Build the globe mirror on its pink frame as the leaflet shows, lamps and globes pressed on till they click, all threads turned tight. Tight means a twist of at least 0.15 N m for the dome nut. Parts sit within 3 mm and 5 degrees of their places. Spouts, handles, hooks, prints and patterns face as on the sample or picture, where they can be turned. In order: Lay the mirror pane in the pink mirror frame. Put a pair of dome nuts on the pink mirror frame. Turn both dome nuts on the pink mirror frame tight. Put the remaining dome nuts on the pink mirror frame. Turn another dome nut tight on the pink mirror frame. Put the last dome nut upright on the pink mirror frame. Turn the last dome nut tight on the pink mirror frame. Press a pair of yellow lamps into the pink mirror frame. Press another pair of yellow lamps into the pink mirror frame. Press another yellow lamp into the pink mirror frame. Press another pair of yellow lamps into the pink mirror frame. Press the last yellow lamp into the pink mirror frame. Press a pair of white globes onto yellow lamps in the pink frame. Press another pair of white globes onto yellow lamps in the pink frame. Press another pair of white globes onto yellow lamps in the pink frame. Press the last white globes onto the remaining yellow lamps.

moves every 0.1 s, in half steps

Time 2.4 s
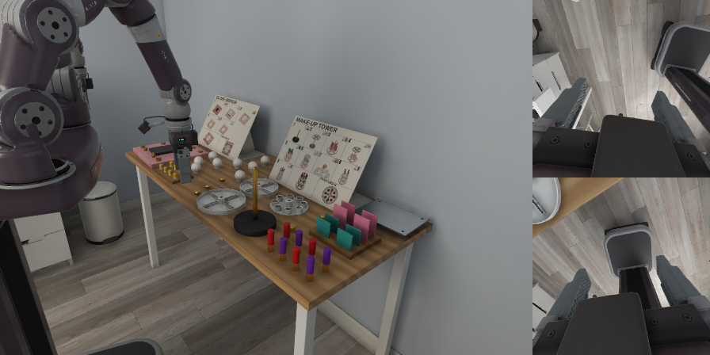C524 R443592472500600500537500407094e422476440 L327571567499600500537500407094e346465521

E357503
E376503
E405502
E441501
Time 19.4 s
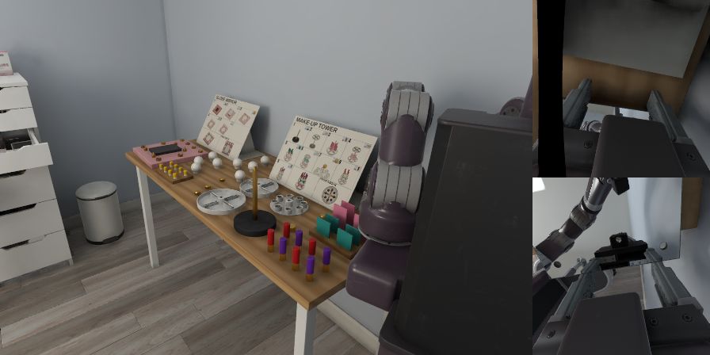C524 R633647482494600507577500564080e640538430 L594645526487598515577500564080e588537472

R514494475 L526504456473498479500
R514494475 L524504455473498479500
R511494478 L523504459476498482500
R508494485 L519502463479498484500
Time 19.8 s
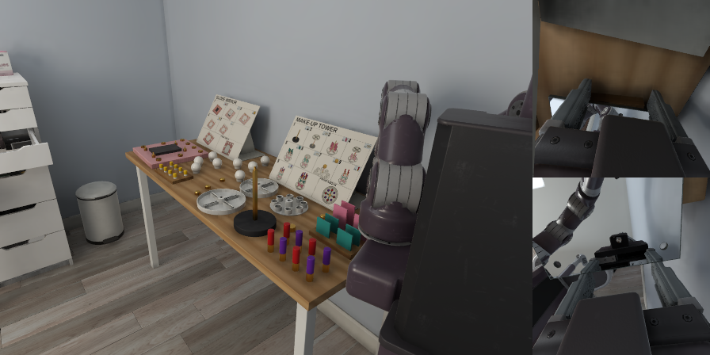C524 R637647475494600507577500564080e642534428 L598646519501600499577500564080e586536474

R504494493 L515502474487498488500
hold
L506500487
hold
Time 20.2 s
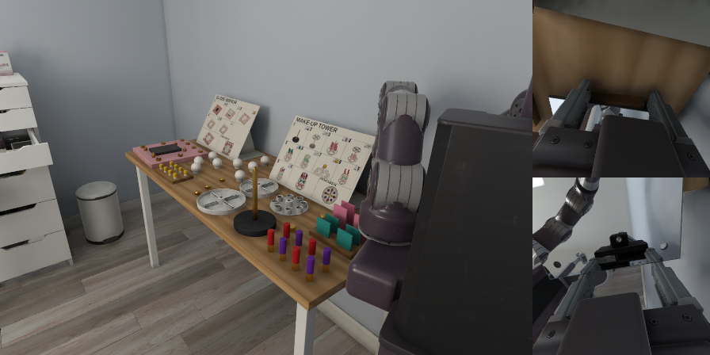C524 R638647473494600507577500564080e643534427 L600646517506600494576499564080e585537475

R495494506
R493494507 L506498487
hold
R492494509 L508500485
L508500485
hold
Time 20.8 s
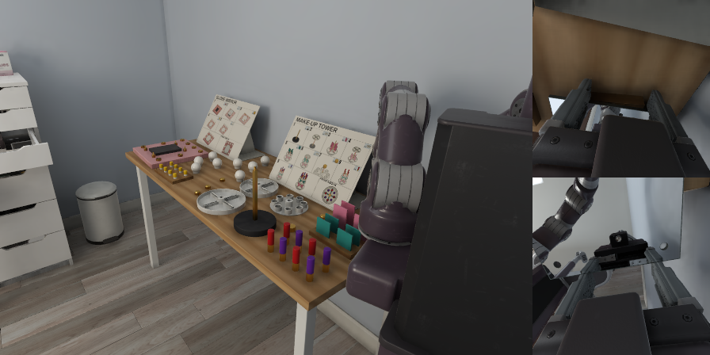C524 R638647473495600506577500564080e642534427 L600646517505600495577499564080e585537475

hold
R492478512 L508486485
R492460512 L508468485
R492440512 L508448485
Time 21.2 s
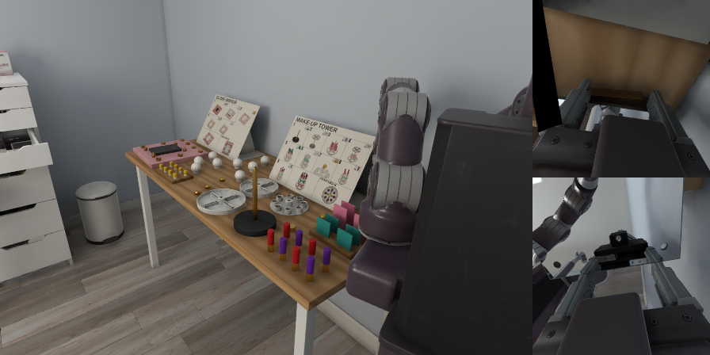C524 R638644473495600506577500564080e642532426 L600643517505600495577499564080e585535474

R493430507 L509436481
R500424497 L515432471
R508424485 L523434459494498498500
R521442468 L535450440
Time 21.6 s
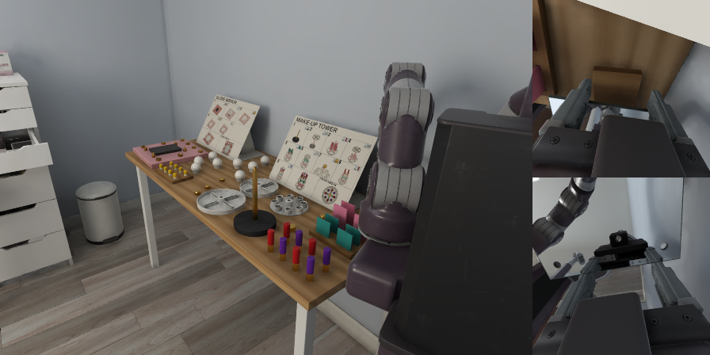C524 R640629470495600506577500564080e644521419 L602628514505600495576499564080e585525467

R528464453 L542470425
R534476444 L549482418
R535480443 L549488415
R536480441 L549488415
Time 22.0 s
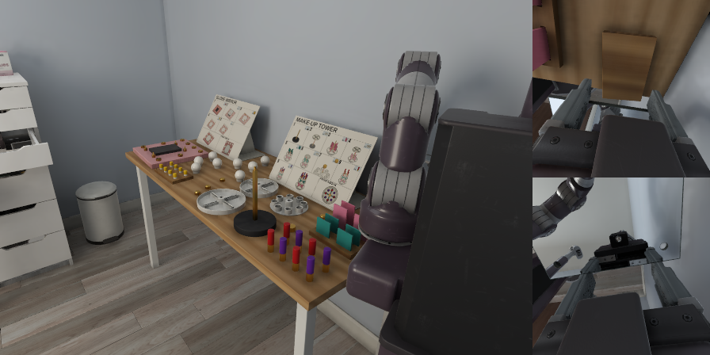C524 R648625456495600506577500564080e648513410 L610625500505600495576500565080e588518458

R535482443 L549488415
R536482444 L549488415
R536482444 L548488417
R535482446 L546488415
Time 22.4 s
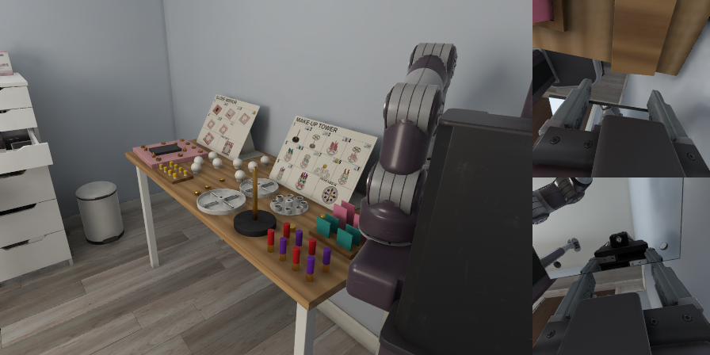C524 R657623441495600507577500564080e653507401 L619622485505600495576500565080e591514449

R531484450 L544490421
R525486463 L537492434
R516488479 L528494450
R505492494 L516496466
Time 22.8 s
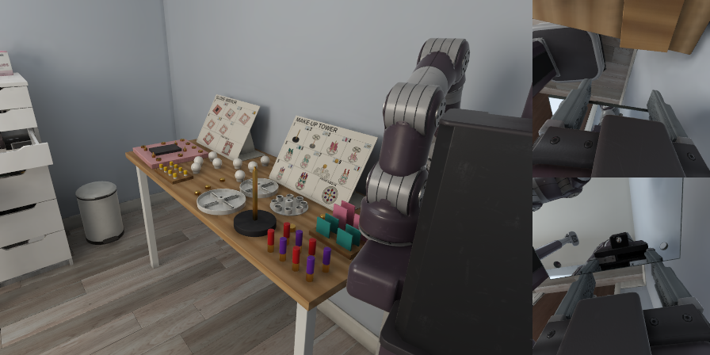C524 R663621432495600506576500565080e656504394 L625621476505600495576500565080e593511443

hold
hold
hold
hold
B499500500
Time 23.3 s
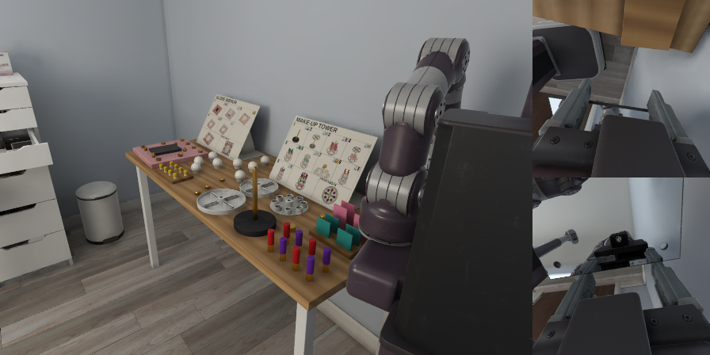C524 R663621431495600506576500565080e656504393 L625621475505600494576500565080e593511443

B497500500
B496500500
L506498484 B495501501
B494501501
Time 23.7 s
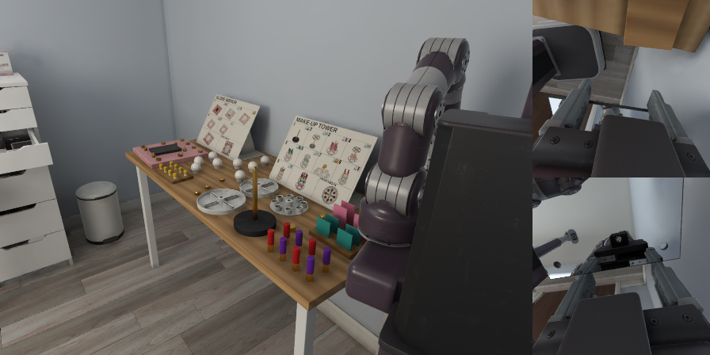C524 R662621430495600506576500565080e655504392 L624621474505600494576500565080e592511442

B492501501
B492500500
B491500501
B490501501
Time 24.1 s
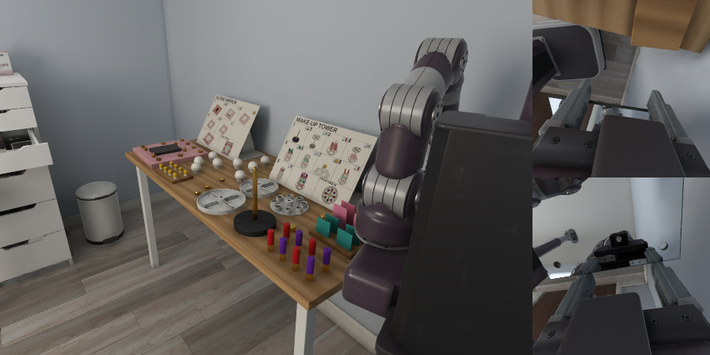C524 R660621428495600506576500565080e653504389 L622621472505600494576500565080e590511439

B490501501
B490501501
B489501501
B489501501
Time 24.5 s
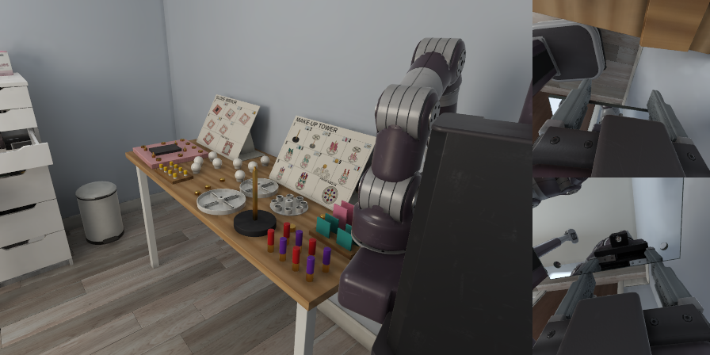C524 R657621424495600506576500565080e650504386 L619621468505600494576500565080e587511435

B489500501
B490500501
B490501500
B491501500
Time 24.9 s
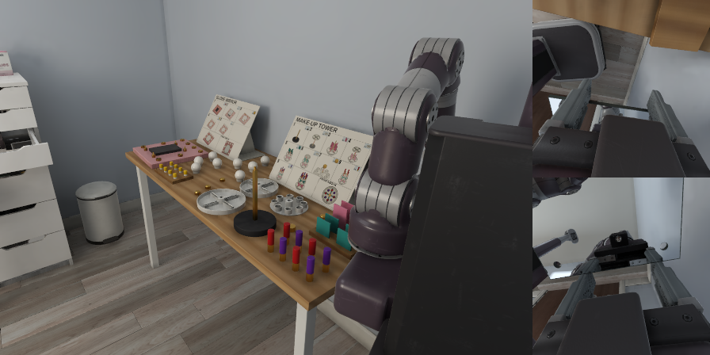C524 R654621421495600506576500565080e647504383 L616621465505600494575500566080e584511432

B492501501
B493500501
B494500500
B495500500
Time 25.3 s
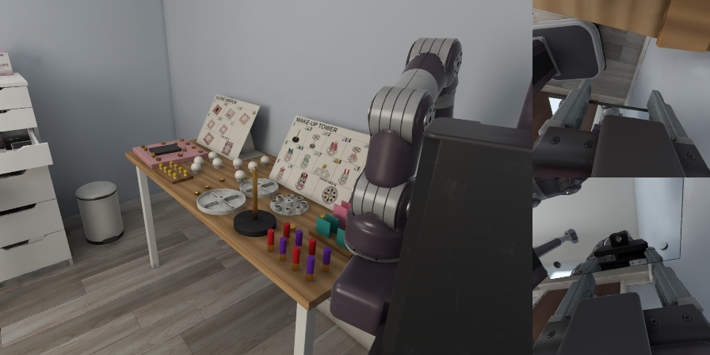C524 R652621418495600506576500565080e645504380 L614621462505600494575500566080e582511429

B496501501
B497501501
hold
hold
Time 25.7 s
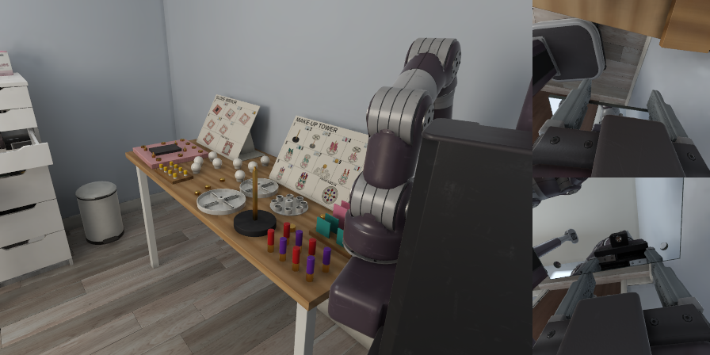C524 R651621418495600506576500565080e644504380 L613621461505600494575500566080e581511428

R495494514 B499500500
B497500500
B496500500
B495500500
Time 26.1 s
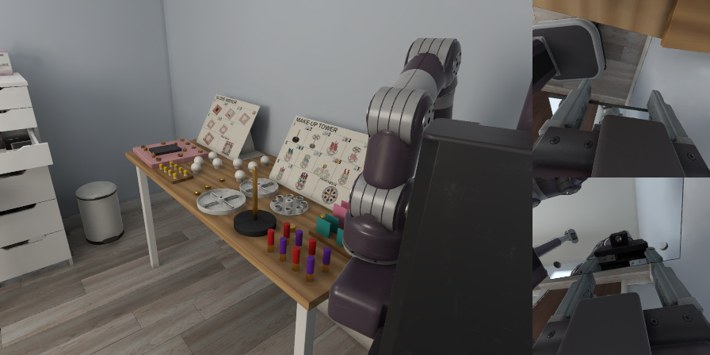C524 R651621417495600506576500566080e644504379 L612621461505600494575500566080e581511428

B494500500
B493500501
B492501501
B491501501
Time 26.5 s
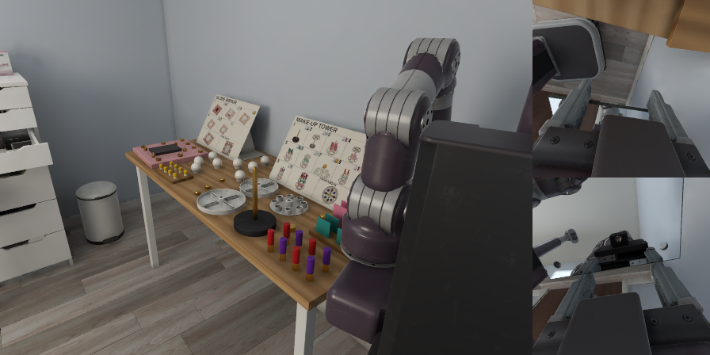C524 R649621415495600506575500566080e642504377 L611621458505600494575500566080e579511425

B490501501
B490501501
B490501500
B489500500
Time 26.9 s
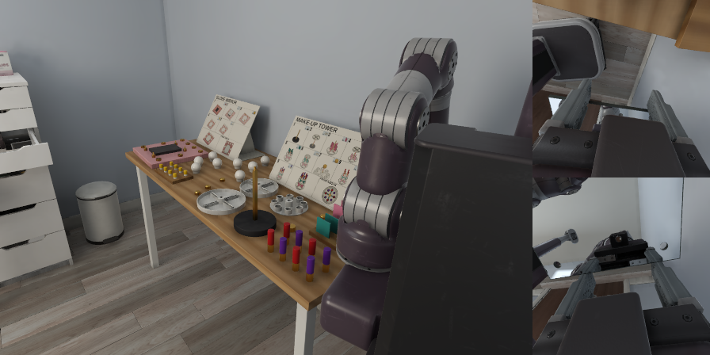C524 R646621411495600506575500566080e639504373 L608621455505600494575500566080e576511422

B489500501
B489501501
B489501501
B489501501
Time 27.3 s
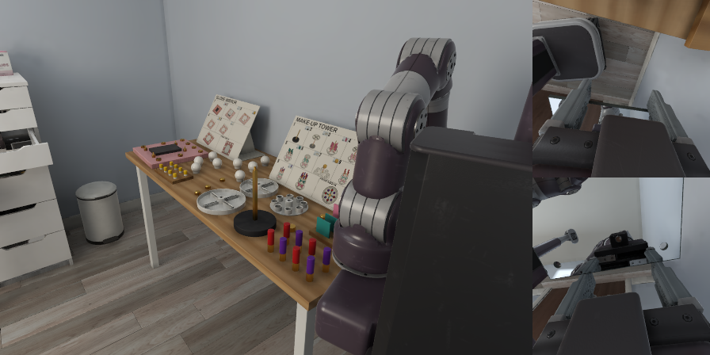C524 R643621408495600506575500566080e637504370 L605621451505600495575500566080e573511418

B490501501
B491501501
B492500501
B492500501
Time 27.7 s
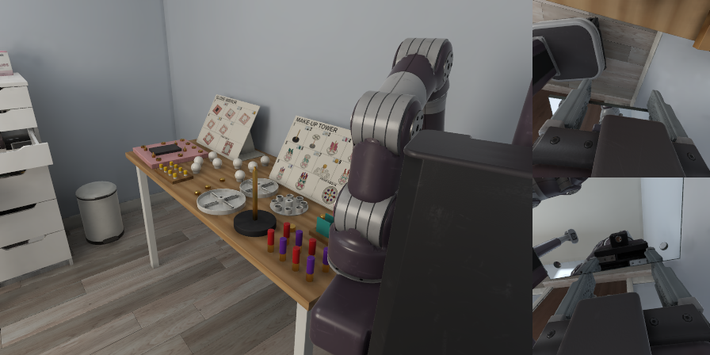C524 R641621405495600506575500566080e634504367 L602621448505600494575500567080e571511415

B493501500
B494501500
B495500500
B496500501
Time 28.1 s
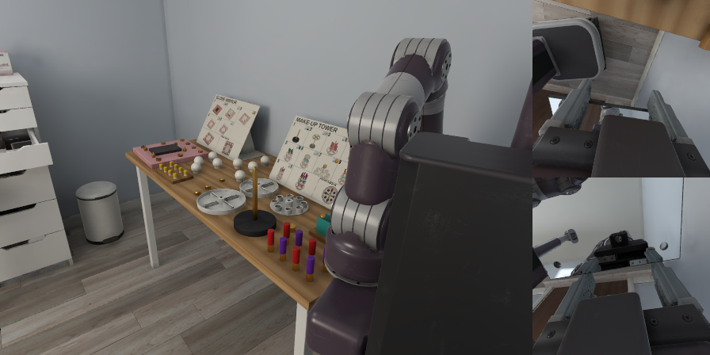C524 R639621403495600506575500566080e632504365 L600621446505600495575500567080e569511413

hold
hold
B499500500
hold
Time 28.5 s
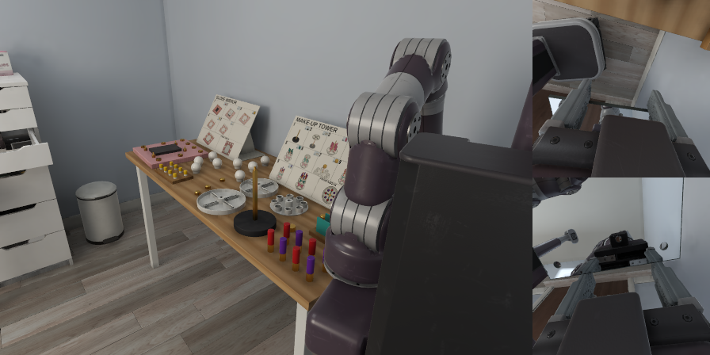C524 R639621403495600506575500566080e632504364 L600621446505600495574500567080e568511412

B497500500
B496500500
B494501500
B494501501
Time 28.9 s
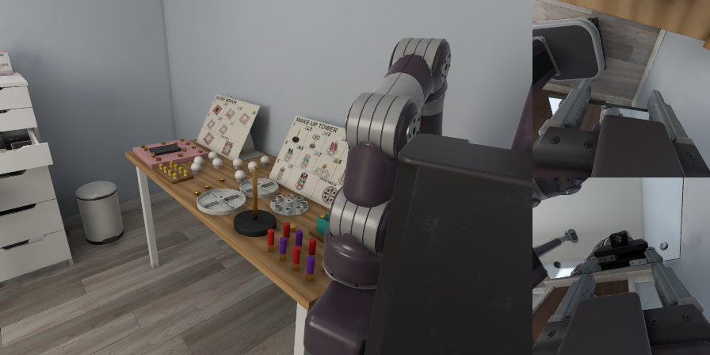C524 R638621401495600506575500566080e631504363 L599621445505600495574500567080e567511411

B493500501
B492500501
B491501500
B490501500
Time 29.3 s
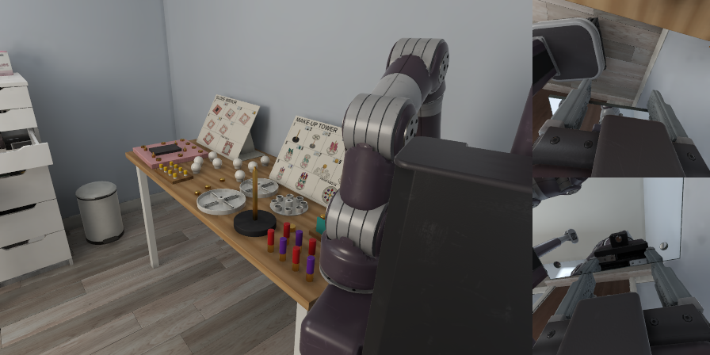C524 R636621399495600506575500567080e629504361 L597621442505600495574500567080e565511408

B490501501
B489501501
B489501501
B489500501
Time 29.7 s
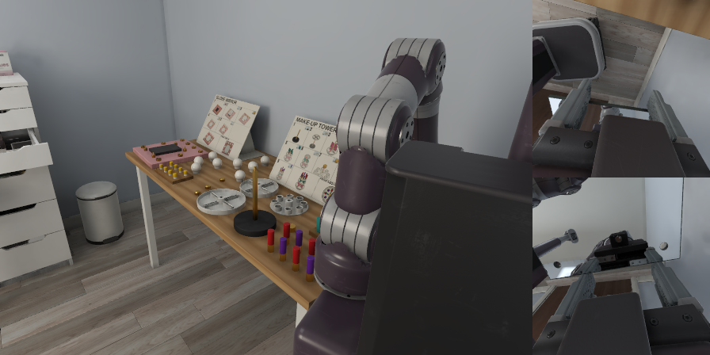C524 R633621395495600506575500567080e626504357 L594621438505600495574500567080e562511405

B489500501
B490501501
B490501501
B491501501
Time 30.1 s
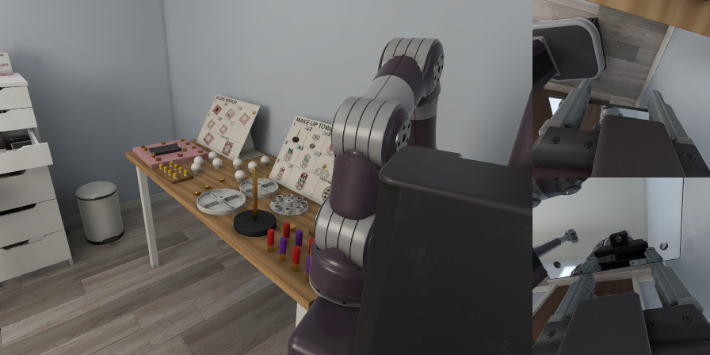C524 R630621392495600506574500567080e624504354 L591621435505600495574500567080e560511401

B491501501
B492501500
B493500500
B494500501
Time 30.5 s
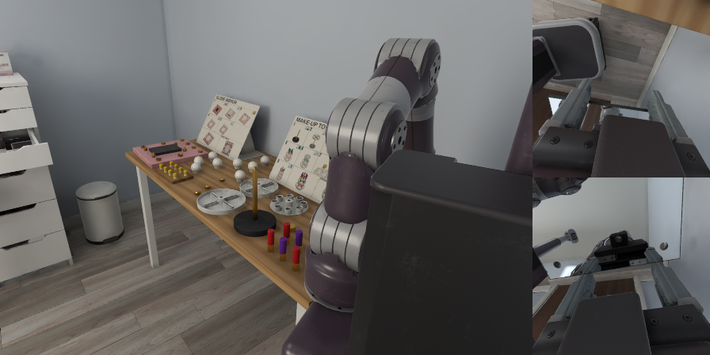C524 R628621389495600506574500567080e622504351 L588621432505600495574500567080e558511399

B495500501
B496501500
hold
B498500500
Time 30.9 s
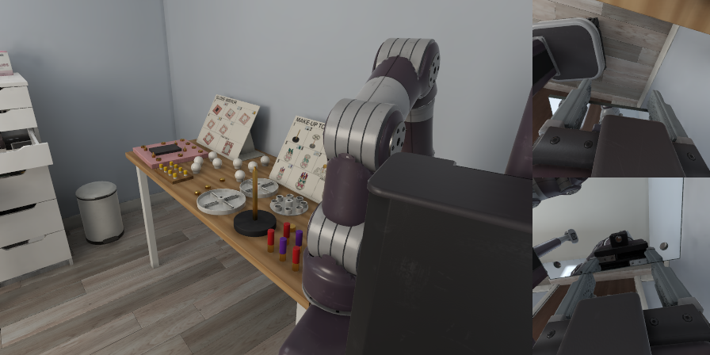C524 R627621388495600506574500567080e620504350 L587621431505600495574500568080e556511397

B496500501
B490500501
B488501501
B492501501
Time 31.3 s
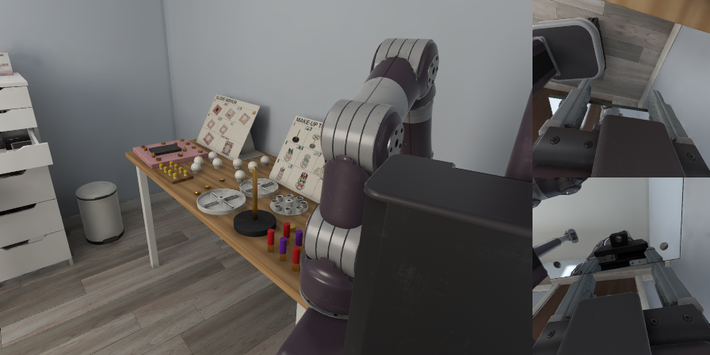C524 R625621385495600506574500567080e619504347 L585621428505600495574500568080e554511394

hold
B500502502
B500504504
B500506506
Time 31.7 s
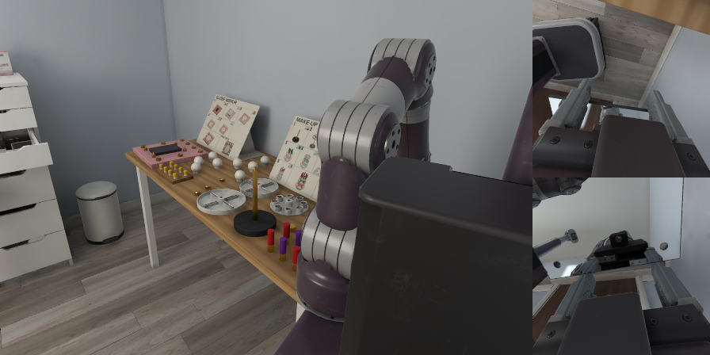C524 R624621386494600506574500568080e617504347 L584621428505600495573500568080e553511394

B500507507
B500508508
B500509509
B500510510
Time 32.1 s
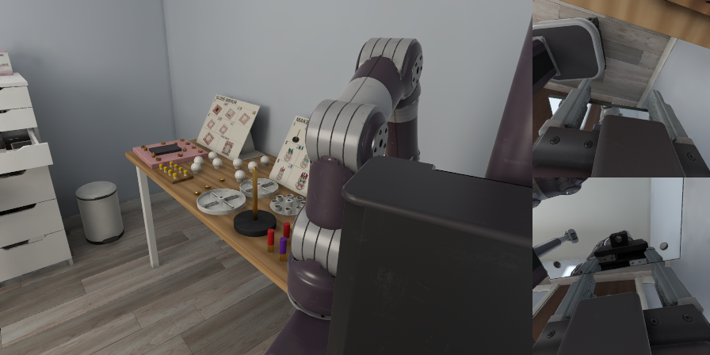C524 R619621389494600506572500569080e614504350 L578621430505600495572500570080e548511396

B500510510
B500510511
B500511511
B500511510
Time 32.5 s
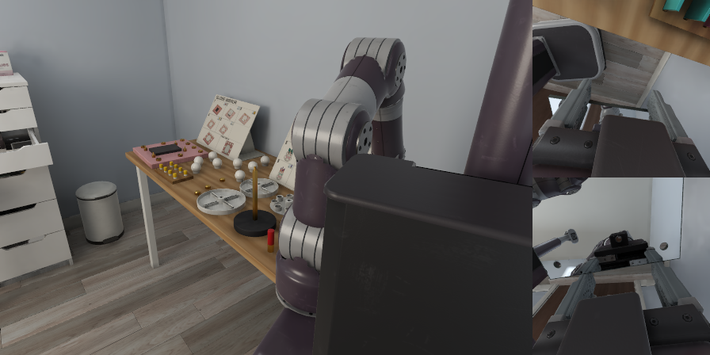C524 R613621393494600505570500572080e609504354 L571621433506600495569500572080e542511398

B500510509
B500508509
B500507508
B500506507
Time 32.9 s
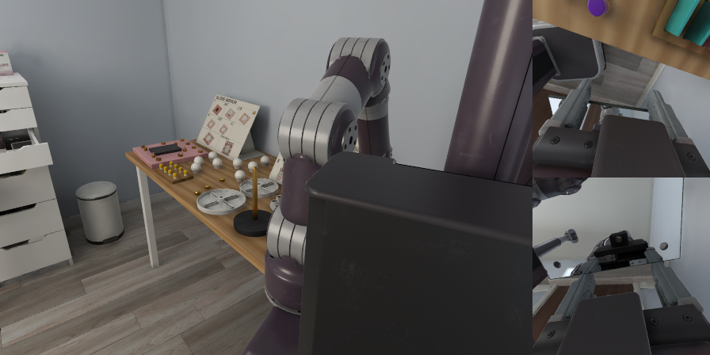C524 R609621396494600505568500573080e606504357 L566621435506600495568500574080e538511399

B500506505
B500504504
hold
hold
